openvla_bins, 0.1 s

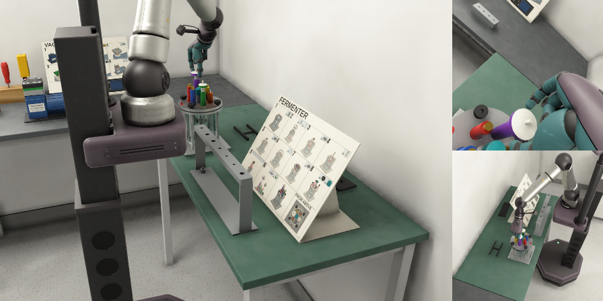R -112 -293 1601, -1 90 43, -45 -39 81, 31, tips 15 15 124, 14 78 125, 7 45 64, -10 42 57, -22 42 52. Base. Camera 711, 0 -90 -43

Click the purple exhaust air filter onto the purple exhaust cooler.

128 122 125 128 128 128 89 128 129 128 129 127 128 128 128 129 128 127 130 128 128 128 128 128 128
